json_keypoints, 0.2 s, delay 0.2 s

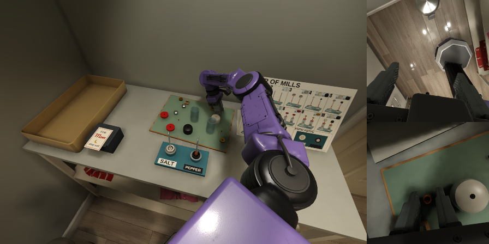R 429 -640 31, -42 -14 -90, -32 95 0, 28. L 364 434 458, 0 0 -100, 0 -100 0, 94. Base. Head -43 50. Camera 107 -54 683, 47 -44 -76, -69 -73 0
{"right": {"points": [478.8, -623.8, 139.0, 436.2, -663.1, 31.3, 421.0, -617.8, 31.3]}, "left": {"points": [364.0, 433.5, 577.9, 364.0, 376.5, 457.9, 364.1, 490.5, 457.9]}, "base": [0.0, 0.0, 0.000], "head": [-0.755, 0.864]}

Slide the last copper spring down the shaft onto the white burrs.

{"right": {"points": [479.0, -623.6, 136.2, 433.4, -653.5, 28.4, 424.5, -627.2, 28.4]}, "left": {"points": [363.7, 434.0, 577.7, 363.7, 377.0, 457.7, 363.7, 491.0, 457.7]}, "base": [-0.1, 0.0, 0.000]}
